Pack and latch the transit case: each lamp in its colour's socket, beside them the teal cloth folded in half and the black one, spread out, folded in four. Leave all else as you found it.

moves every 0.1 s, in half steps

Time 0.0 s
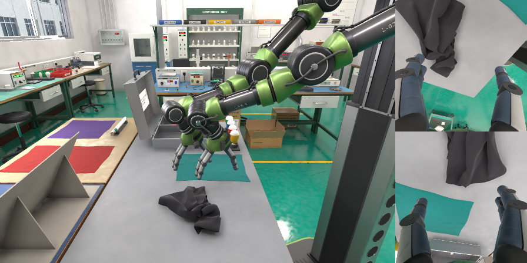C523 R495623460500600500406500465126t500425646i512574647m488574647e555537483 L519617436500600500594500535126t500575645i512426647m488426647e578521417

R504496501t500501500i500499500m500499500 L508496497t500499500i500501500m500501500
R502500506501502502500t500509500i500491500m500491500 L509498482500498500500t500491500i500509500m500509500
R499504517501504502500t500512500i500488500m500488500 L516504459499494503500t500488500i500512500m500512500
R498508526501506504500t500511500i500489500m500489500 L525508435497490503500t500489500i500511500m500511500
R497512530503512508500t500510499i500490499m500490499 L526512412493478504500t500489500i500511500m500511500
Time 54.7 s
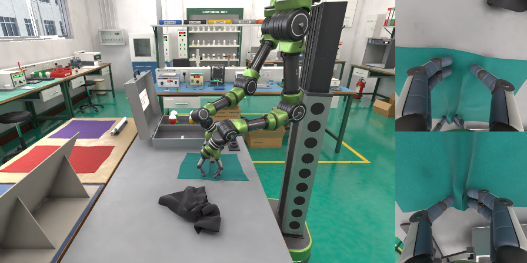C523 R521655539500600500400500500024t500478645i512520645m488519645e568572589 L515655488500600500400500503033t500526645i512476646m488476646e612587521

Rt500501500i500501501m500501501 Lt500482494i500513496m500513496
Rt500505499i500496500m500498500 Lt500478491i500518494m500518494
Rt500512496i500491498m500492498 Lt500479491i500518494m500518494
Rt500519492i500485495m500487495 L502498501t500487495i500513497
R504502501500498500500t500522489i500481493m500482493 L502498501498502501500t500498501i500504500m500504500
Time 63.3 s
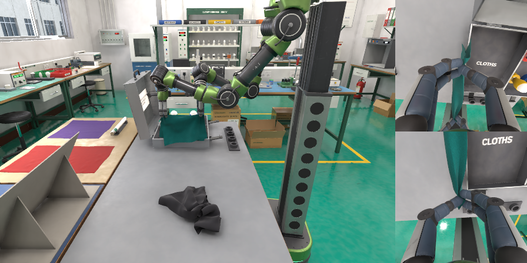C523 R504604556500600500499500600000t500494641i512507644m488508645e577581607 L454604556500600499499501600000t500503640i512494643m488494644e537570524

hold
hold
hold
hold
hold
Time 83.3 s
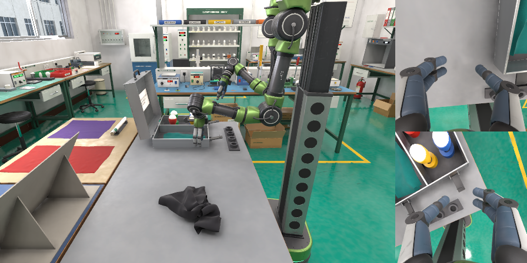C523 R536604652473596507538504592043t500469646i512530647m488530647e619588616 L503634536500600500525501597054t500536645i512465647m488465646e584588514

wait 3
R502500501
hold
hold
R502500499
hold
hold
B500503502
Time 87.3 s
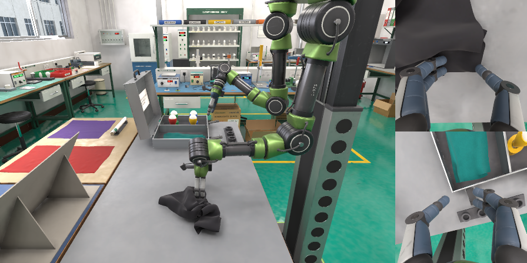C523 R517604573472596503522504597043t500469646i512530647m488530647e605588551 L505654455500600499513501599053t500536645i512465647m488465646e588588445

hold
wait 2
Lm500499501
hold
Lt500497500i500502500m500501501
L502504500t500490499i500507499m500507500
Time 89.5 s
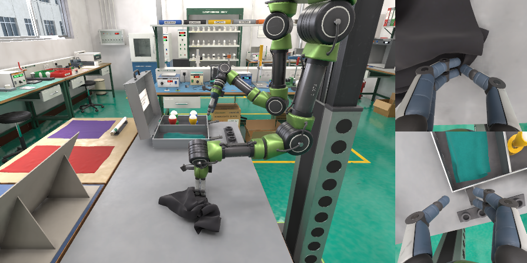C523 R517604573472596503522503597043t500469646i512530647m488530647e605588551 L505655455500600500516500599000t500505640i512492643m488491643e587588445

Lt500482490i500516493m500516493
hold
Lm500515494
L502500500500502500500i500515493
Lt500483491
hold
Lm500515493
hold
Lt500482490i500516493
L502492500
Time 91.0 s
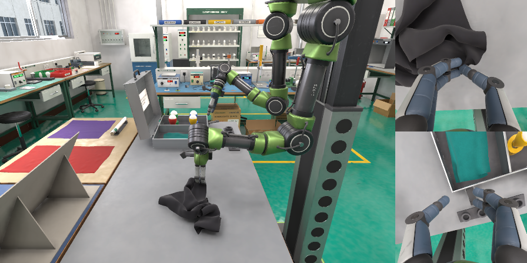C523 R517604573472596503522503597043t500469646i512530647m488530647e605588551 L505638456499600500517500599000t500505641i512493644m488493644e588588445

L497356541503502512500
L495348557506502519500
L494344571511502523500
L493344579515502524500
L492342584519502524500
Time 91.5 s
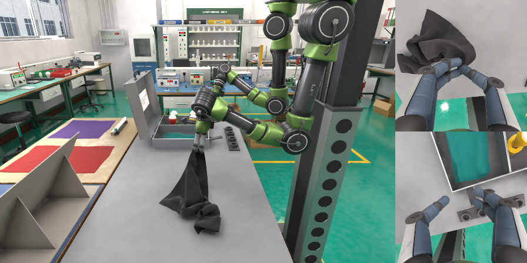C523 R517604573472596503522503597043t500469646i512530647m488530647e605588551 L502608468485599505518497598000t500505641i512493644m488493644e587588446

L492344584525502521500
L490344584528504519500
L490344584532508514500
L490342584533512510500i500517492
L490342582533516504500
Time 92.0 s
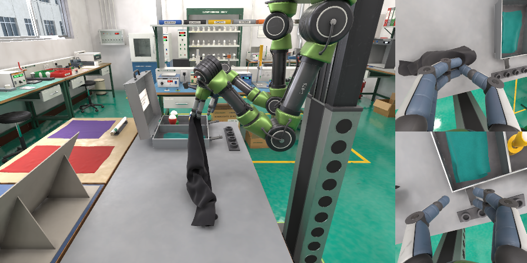C523 R517604573472596503522503597043t500469646i512530647m488530647e605588551 L500576486475594525523481595000t500505641i512493644m488493644e575586448

L488344582532518500500
L488344582530522494500
L488344582527526493500
L488342582523528491500
L488342584519530492500
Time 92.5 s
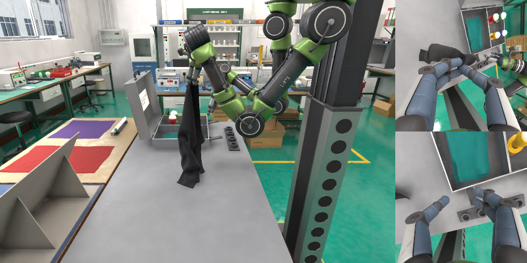C523 R517604573472596503522503597043t500469646i512530647m488530647e605588551 L497545503484588545537462585000t500505641i512493644m488493644e549576454

L488342584513530490500
L488346582511530493500
L487364562509528495500
L486396532510522499500
L487468475510510503500
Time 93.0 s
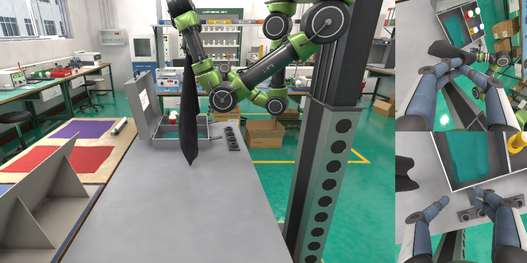C523 R517605574472596503522504597043t500469646i512530647m488530647e605588551 L494518517498585553550455574000t500505641i512493644m488493644e527555464

L489542423511498507500
L493598386509486511500t500481489
L497620371508480513500
L499626369506476517500
L499628373503472522500m500516492
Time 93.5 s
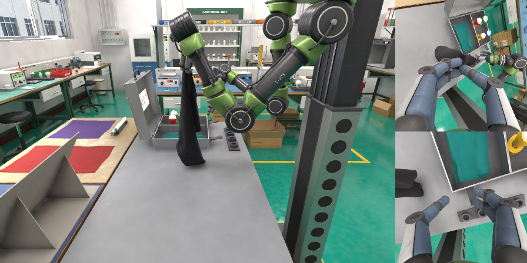C523 R517604573472596503522504597043t500469646i512530647m488530647e605588551 L491537494485581557546455576000t500505641i512493644m488493644e538569449

L499628375495468527500
L500626377489466529500
L500626377480466535500
L500626379470468536500
L500626379460472537500
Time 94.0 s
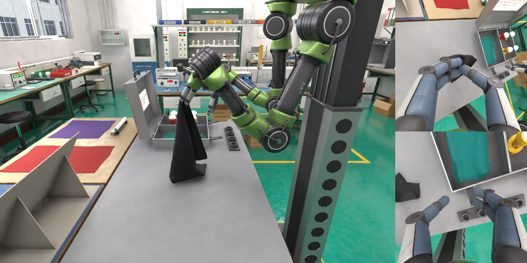C523 R517604573472596503522504597043t500469646i512530647m488530647e605588551 L490563469455579542535472589000t500505641i512493644m488493644e566584441

L498626379450476534500
L498626379441484531500
L496626382434492524500
L496626382429500514500
L494626380430506506500
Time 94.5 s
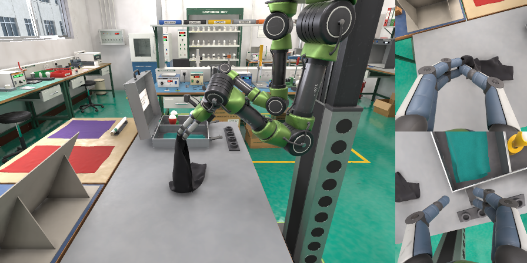C523 R517604573472596503522504597043t500469646i512530647m488530647e605588551 L488589444438578505530517594000t500505641i512493644m488494644e587588443

L492626378435510498500
L492624378441514491500
L491620374448516484500
L491616374453518479500
L491604374463516478500
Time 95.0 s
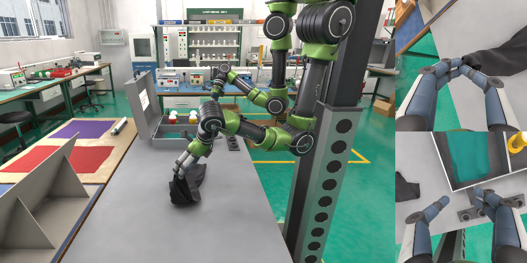C523 R517604573472596503522504597043t500469646i512530647m488530647e605588551 L487613419443580482542547578000t500505641i512493644m488494644e588588443

L489594376469514477500
L489584376477514477500
L489578374481514476500
L489574374487512473500
L490568380491512473500
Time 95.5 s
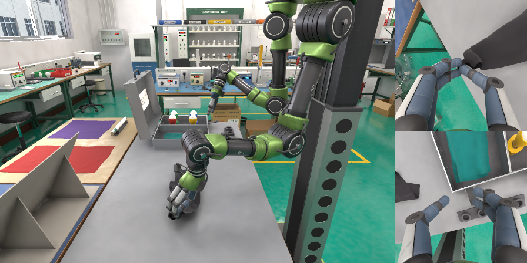C523 R517604573472596503522504597043t500469646i512530647m488530647e605588551 L485631393455586475557549566000t500505641i512493644m488494644e577586436

L494548414495508478500
L498524452
hold
hold
hold
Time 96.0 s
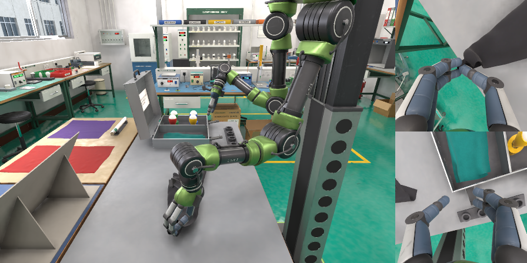C523 R517604573472596503522503597043t500469646i512530647m488530647e605588551 L484636385461589476562545564000t500505641i512493644m488494644e570584430

hold
hold
hold
L498500500
hold
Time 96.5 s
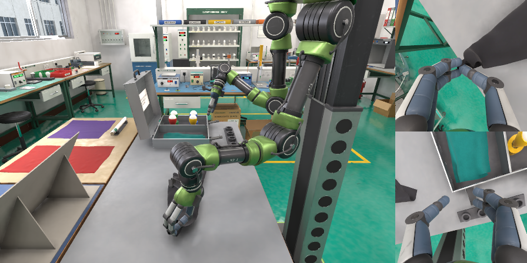C523 R517604573472596503522503597043t500469646i512530647m488530647e605588551 L484636385461589476562545564000t500505641i512493644m488494644e570584430

hold
hold
R497520456502480496500t500499500i500501500m500501500
R489540411505458493500t500498500i500502500m500502500
R485556371507440491500
R483562359509434491500t500498500i500502500m500502500
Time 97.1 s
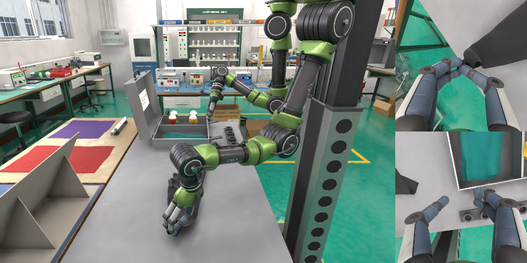C523 R516609563475597501505501600046t500468646i512531647m488531647e606588553 L484636385461589476562545564000t500505641i512493644m488494644e569583430

R483562355507434491500
R483564355507434491500t500498500i500502500m500502500
R483564355507434491500 L502498502
R483564355505434491500t500498500i500502500m500502500
R483564355505436491500
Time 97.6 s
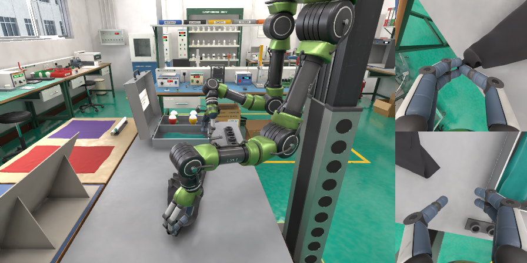C523 R512622533482598497461496592050t500466646i512533647m488533647e598589556 L484636385461589476562545564000t500505641i512493644m488494644e569583430

R483562353505436493500t500498500i500502500m500502500
R483562353505436493500
R484560361505438495500
R490542398504454496500
R495522444
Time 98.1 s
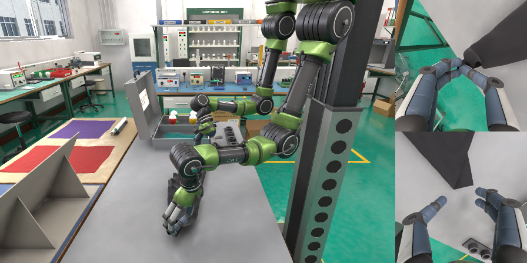C523 R508635505489599496426494567053t500464646i512535647m488534647e582588551 L484636385461589476562545564000t500505641i512493644m488494644e570584430

R500506480
hold
hold
hold
hold
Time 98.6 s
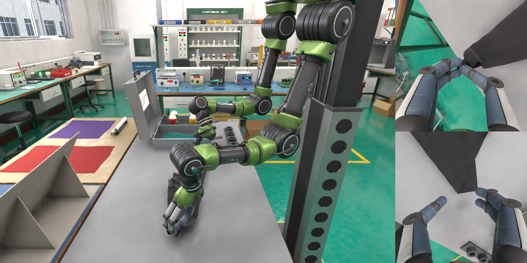C523 R508636503489599495423495564053t500464646i512535647m488534647e580587550 L484636385461589476562545564000t500505641i512493644m488494644e570584430

hold
hold
R500498502
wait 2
R496502504500524498500t500505500i500495500m500495500
R493504505498550496500
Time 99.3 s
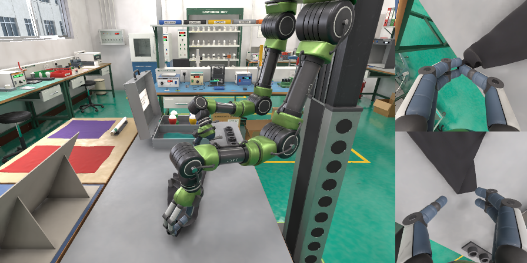C523 R508636503490599496427495568050t500466646i512533647m488533647e580587550 L484636385461589476562545564000t500505641i512493644m488494644e570584430

R489504507497570494500t500505500i500495500m500495500
R487504508497578494500t500502500i500499500m500499500
R487506508497580494500t500507499i500494499m500494499
R487506508497582494500t500503500i500497500m500497500
R487506508498582496500t500507499i500494499m500494499
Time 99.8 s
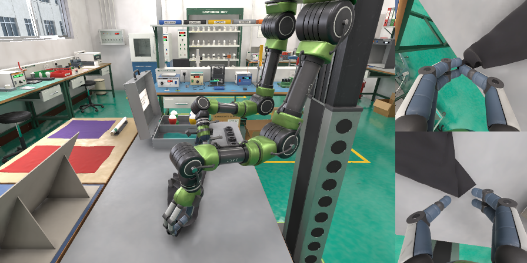C523 R505637504493600499473499596037t500473645i512527647m488527646e584588552 L484636385461589476562545564000t500505641i512493644m488494644e570584430

R487506508498582496500t500499500i500499500m500500501
R487506508498580496500t500499500m500501500
R487506508495580495500i500501500
R489508507495580495500i500501500
R491510505498580496500
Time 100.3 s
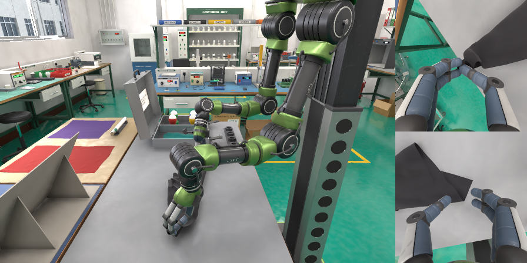C523 R502639506498600500529500596037t500472645i512526646m488527646e588588554 L484636385461589476562545564000t500505641i512493644m488494644e570584430

R491512505498580496500
R491520505498574496500
R491552505498554496500
R491586505
R493590505
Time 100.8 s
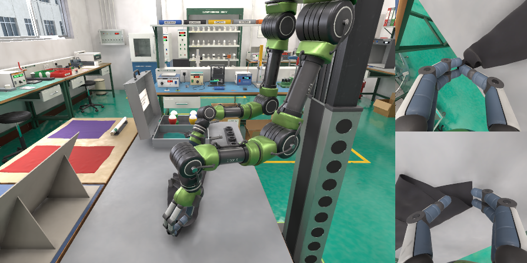C523 R499648506501600500564500577038t500472645i512527646m488527646e590589554 L484636385461589476562545564000t500505641i512493644m488494644e570584430

R496570504
R500540504
hold
hold
Rm500499500
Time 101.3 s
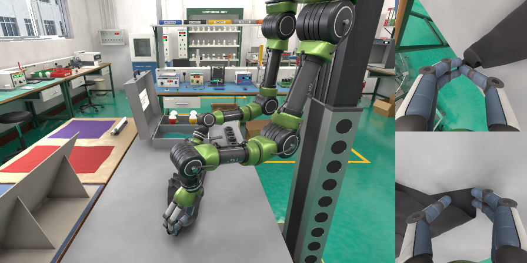C523 R499655507500600500564500576038t500472645i512527646m488527646e589588554 L484636385461589476562545564000t500505641i512493644m488494644e570583430

hold
Rt500499501m500499501
Rt500502500i500498500m500498500
R502504502t500511497i500491498m500491498
Rt500521492i500484495m500483495
R502502502500498500500t500528488i500478493m500477493
Rt500522490i500481494m500479493
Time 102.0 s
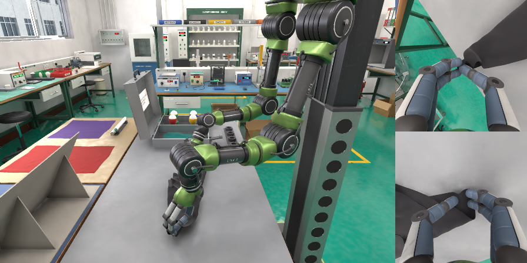C523 R499655507501600500564500577007t500490639i512513642m488515643e589589554 L484636385461589476562545564000t500505641i512493644m488494644e569584430

Rt500513495i500487496m500486496
R504498502t500506500i500492499m500492499
Rt500501503i500496501m500496501
Rt500503501i500495500m500496500
R502500502500498500500t500502501i500496500m500496500
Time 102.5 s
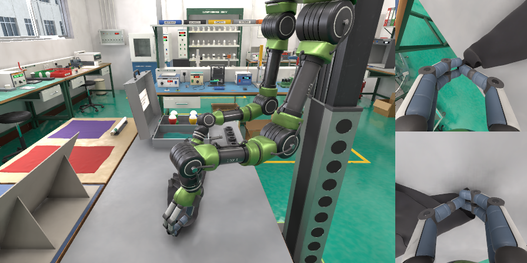C523 R499655507500600500564500577000t500498638i512505643m488505642e589589554 L484636385461589476562545564000t500505641i512493644m488494644e570584430

Rt500510496i500489496m500489496
Rt500513493i500487494m500487494
Rt500514492i500486493m500486493
Ri500486493
R500500500500498500500
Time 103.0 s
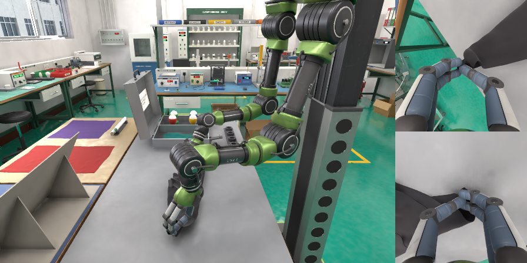C523 R499655507500600500563500578000t500500639i512504643m488503642e589589554 L484636385461589476562545564000t500505641i512493644m488494644e569584430

Rm500488494
hold
R502500502
Rt500513493
hold
R502498502
R502494502t500504497i500494497m500496497
R502490502t500486504i500510502m500512502
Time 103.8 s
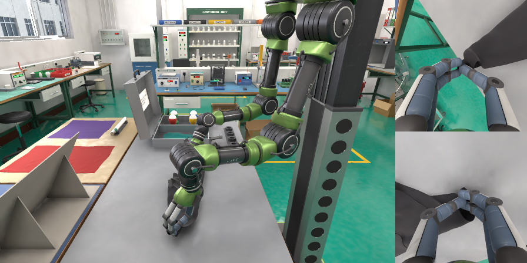C523 R499655507500600500563500578000t500500639i512504643m488504643e589589554 L484636385461589476562545564000t500505641i512493644m488494644e569584430

R502486502t500475506i500520503m500520503
R502484502t500474506i500521503m500521503
R500482500t500481503i500516502m500516502
R500484500t500491501
hold
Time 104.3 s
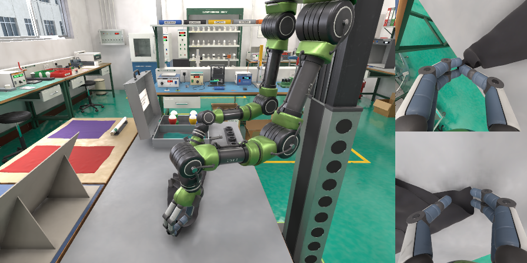C523 R499652507500600500562500578036t500473645i512526646m488526646e589589554 L484636385461589476562545564000t500505641i512493644m488494644e570584430

R502494502
hold
hold
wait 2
R502506502500502502500
R502512502500504502500
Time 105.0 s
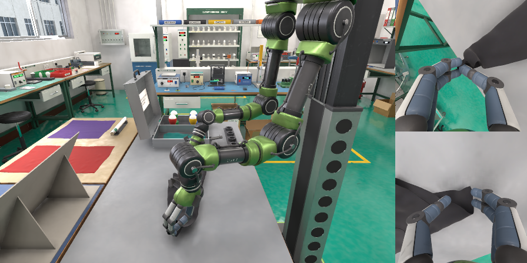C523 R499652507500600500563500578037t500472645i512526646m488527646e590589554 L484636385461589476562545564000t500505641i512493644m488494644e570584430

R502512502
R502508500500504500500
R502510500
R502516500
R502514502
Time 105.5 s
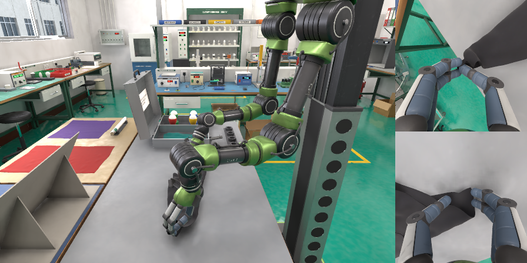C523 R499655506500600500564500576037t500472645i512526646m488527646e590589554 L484636385461589476562545564000t500505641i512493644m488494644e570584430

hold
hold
Rt500499501m500500501
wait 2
Rt500503500i500498500m500498500
R502504502t500512497i500491498m500491498
R502504502500498500500t500522492i500483495m500483495
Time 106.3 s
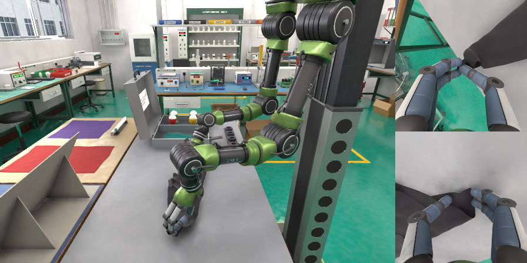C523 R499655507500600500564500576033t500475645i512524646m488526646e589589554 L484636385461589476562545564000t500505641i512493644m488494644e569583430

Rt500528487i500477492m500476492
Rt500522489i500481493m500478493
Rt500513494i500487496m500486496
Rt500507499i500491498m500492499
Rt500509498i500490498m500491498
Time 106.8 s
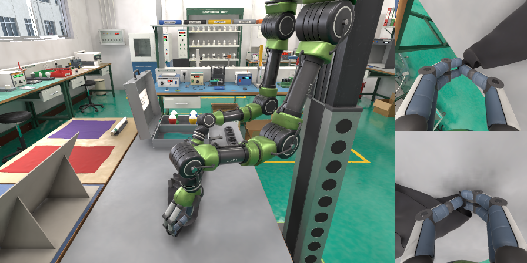C523 R499655506500600500564500577000t500495638i512508642m488508642e589589554 L484636385461589476562545564000t500505641i512493644m488494644e570584430

R502498502500498500500t500510497i500490497m500490497
Rt500512495i500487495m500488495
R500500502t500514493i500485494m500486494
Rt500515492i500485493m500485493
Ri500484493
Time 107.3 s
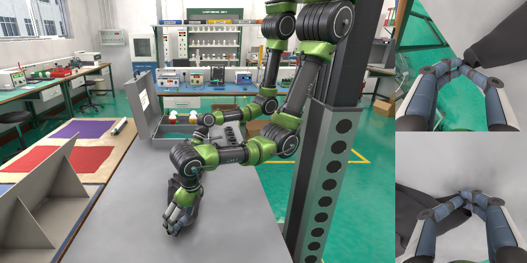C523 R499655506500600500563500578000t500495640i512507644m488508643e589589554 L484636385461589476562545564000t500505641i512493644m488494644e570584430

hold
R502500502500498500500t500516492
Rm500485493
hold
Rt500516491i500484492m500484493
hold
Ri500483492
R502480502 L502494502502492502500
R502444502500496500500 L502486502504478502500
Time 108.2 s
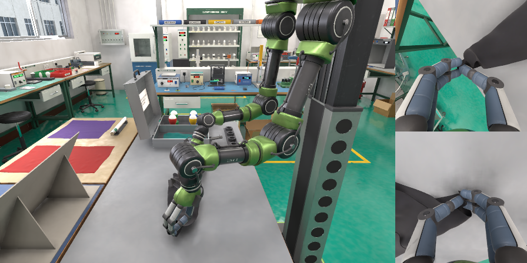C523 R499655507500600500562500578000t500496640i512507644m488508644e589589554 L484636385461589476562545564000t500505641i512493644m488494644e570584430

R500408502500492500500t500517491 L500480504508464503500
R500386502500490500500 L499476506510456503500
R499380508500488500500m500483492 L492468515515452504500
R496380519500488500500i500483491 L479454529517448506500
R492384535500486500500t500517490 L461434545521444506500
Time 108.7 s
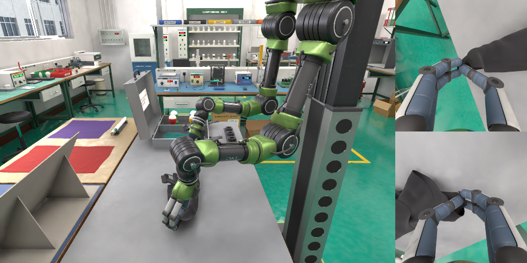C523 R499634507500600500557500582000t500496641i512507645m488508644e589589554 L483631386467590472539540583000t500505641i512493644m488494644e569583430

R486390554500486500500 L441416563525440503500
R482394567500486500500 L429404577528438499500
R481398575500486500500 L422398586529440493500
R481398577500484498500 L418396588531442486500
R481398577500484498500 L418396590530446482500
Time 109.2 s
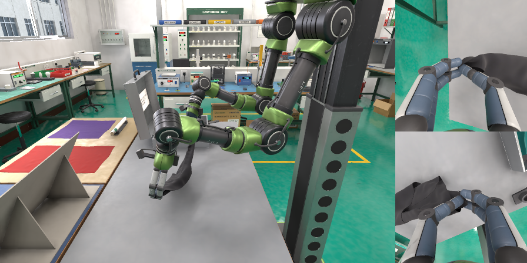C523 R495613520499600499549501587000t500496641i512507645m488508644e583588553 L469613401480595477502524597000t500505641i512493644m488494644e557578429

R481398575502484498500 L418394590530444482500
R481398575502484500500 L420396590528442485500
R479398575502486500500 L420396590527440489500
R481398575500486500500 L420396590523438493500
R493418563500488502500 L439416582522442495500
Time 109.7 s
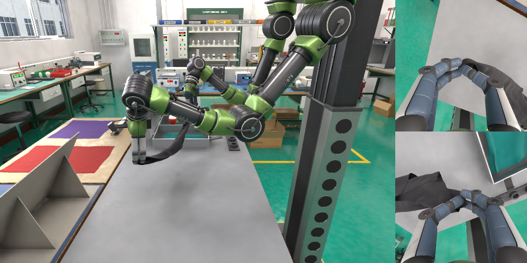C523 R490593534500600500539501592000t500496641i512507645m488508644e569585555 L452593419496600491464507593000t500505641i512493644m488495643e538567429

R520456546498490502500 L473454562520450496500
R552510518500492502500 L518508530514464496500
R585562488502494498500 L564560494508478499500
R605596467 L595598471
R614616456 L612616457
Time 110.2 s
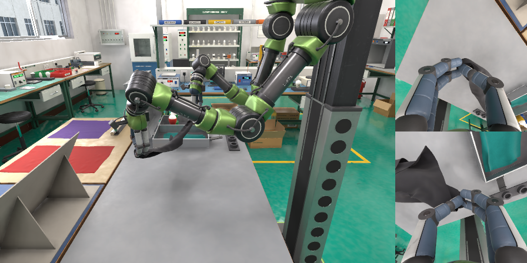C523 R500595538499600500534501594000t500496641i512507645m488508644e579587556 L455595425500600499442500582000t500505641i512493644m488495643e543571431

R616622456500498498500 L615622454
R616624456 L616624456
R616624458 L614624456
R616624456 L614624456
R614622458 L614620456
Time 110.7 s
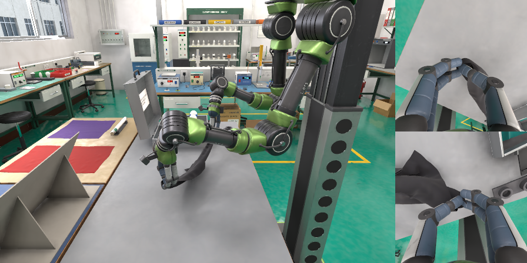C523 R523620528500600500534500594000t500496641i512507645m488508644e611588559 L478620415499600500442500582000t500505641i512493644m488495643e566583433

R612616459 L612616459
R608608461 L606608459
R602598464 L600598462
R598592464 L596592464
R595588465 L595588465
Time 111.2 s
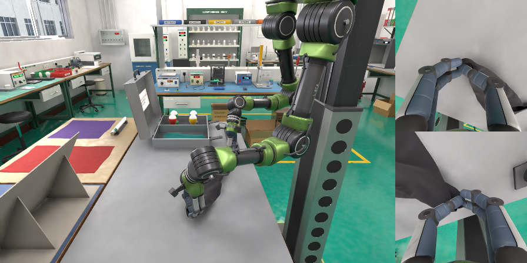C523 R544642520500600500533500594000t500496641i512507645m488508644e629581571 L499642407499600500442500582000t500505641i512493644m488495643e583587438

R579572471 L579572471
R552546482 L552544482
hold
L508506497
L502502500
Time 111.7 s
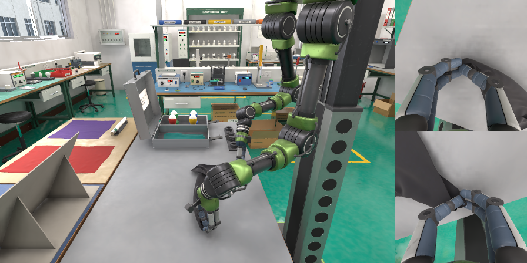C523 R554651516500600500533500594000t500496641i512507645m488508644e631579580 L509651403499600500442500582000t500505641i512493644m488495643e589588440

hold
hold
hold
hold
L502498502
hold
hold
L502498500
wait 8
Lt500485491i500514493m500512494
Lt500499498i500501498m500499499
Lt500516503i500487501m500485502
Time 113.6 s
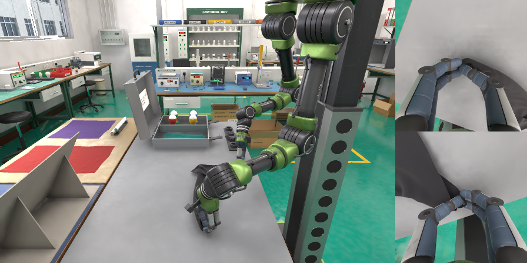C523 R554651516500600500533500594000t500496641i512507645m488508644e631579579 L509651403500600500442500582000t500505641i512493644m488494644e589588440

Lt500522504i500481502m500480503
Lt500522505i500481503m500480503
Lt500512502i500489502m500489502
hold
Li500499500
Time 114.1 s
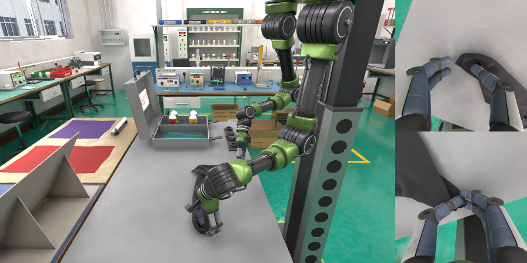C523 R554651516500600500533500594000t500496641i512507645m488508644e631579579 L509651403500600500442500582037t500528646i512474647m488474647e589588440

L502472504t500503500i500497500m500497500
L503424510
L500396536500498500500t500504500i500496500m500496500
L499402577500494500500
L498432617500490500500i500497500m500497500
